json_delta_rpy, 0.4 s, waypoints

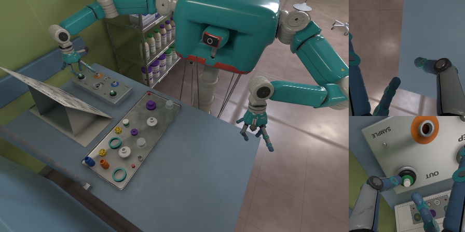R 346 -695 945, 1 0 -100, 96 28 1, 26, tips 0 -20 124, 96 0 109, 0 20 123, -91 0 113. L 419 272 993, 27 28 -92, 66 -75 -4, 36, tips 0 25 124, 96 0 108, 0 -24 123, -96 0 108. Base. Camera 857 86 1578, -56 -20 -81, -38 92 3

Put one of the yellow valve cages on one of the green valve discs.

{"right": {"position": {"x": 0.0, "y": 0.0, "z": -0.1}, "grip": 0.97, "thumb": {"thumb_x": 0.0, "thumb_y": -49.8, "thumb_z": 0.2}, "index": {"index_x": -22.2, "index_y": 0.0, "index_z": 13.6}, "middle": {"middle_x": 0.0, "middle_y": 52.0, "middle_z": 0.5}, "ring": {"ring_x": 18.1, "ring_y": 0.0, "ring_z": 9.7}}, "left": {"grip": 0.29, "index": {"index_x": -0.5, "index_y": 0.0, "index_z": 0.3}, "middle": {"middle_x": 0.0, "middle_y": -0.8, "middle_z": 0.0}}}
